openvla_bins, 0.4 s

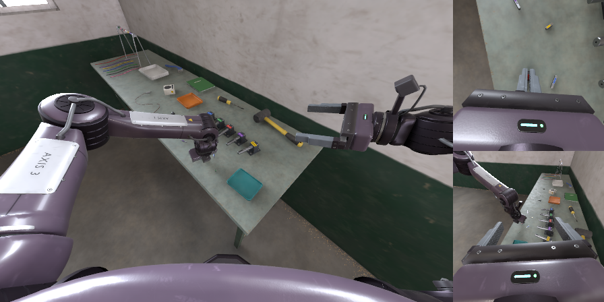R 208 -75 387, -81 -20 55, 50 -71 49, 110. L -121 27 730, -23 25 94, 88 -36 31, 4. Camera 1456, 0 -65 -76

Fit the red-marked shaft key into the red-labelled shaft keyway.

128 128 128 128 128 128 255 132 114 118 129 153 155 0
